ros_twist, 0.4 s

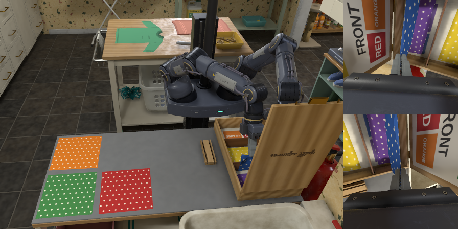R 689 26 179, 39 0 -92, 92 1 39, 2. L 689 151 179, 39 0 -92, -92 0 -39, 2. Base. Camera 1399 -360 946, -78 9 -62, 10 99 2

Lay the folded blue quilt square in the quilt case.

right_twist: {linear: {x: 0.067, y: 0.023, z: -0.100}, angular: {x: -0.01, y: -0.04, z: 0.01}}
right_gripper: {position: 0.000}
left_twist: {linear: {x: 0.068, y: 0.026, z: -0.102}, angular: {x: 0.00, y: -0.06, z: 0.00}}
left_gripper: {position: 0.000}
cmd_vel: {linear: {x: 0.000, y: 0.000}, angular: {z: 0.000}}
